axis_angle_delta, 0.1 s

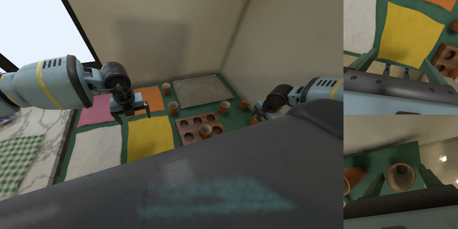R 307 -593 64, -1 -22 -98, -100 4 1, 82. L 429 52 189, 0 0 -100, 0 -100 0, 110. Base. Camera 117 -21 606, 56 -17 -81, -29 -96 0

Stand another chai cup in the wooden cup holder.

right position: 0.1 0.0 -0.7; rotation: -0.51 -0.86 -0.03 0.2
left position: 0.0 0.0 0.0
